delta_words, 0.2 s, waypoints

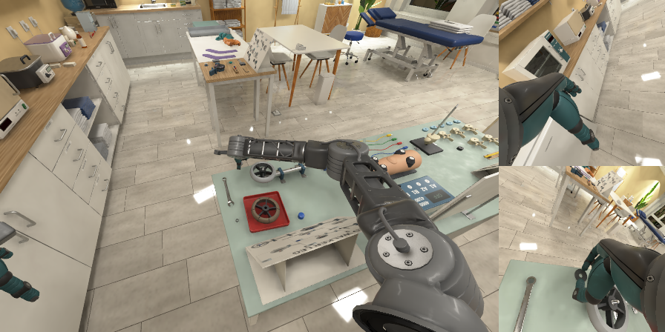R -41 659 629, 0 100 0, 15 0 99, 12, tips 18 28 107, 18 64 109, 6 45 65, -10 42 58. L -410 376 91, 0 100 0, 86 0 -51, 96, tips 15 12 123, 21 -106 124, 4 -106 125, -13 -107 122. Head -60 47. Camera 767, 0 73 68, 100 0 0

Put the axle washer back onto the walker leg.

R right 39 up 15 near 6 tipaway 0 close 12t500503498i500495497m500500500r500500500 L right 0 tipaway 0 E501500
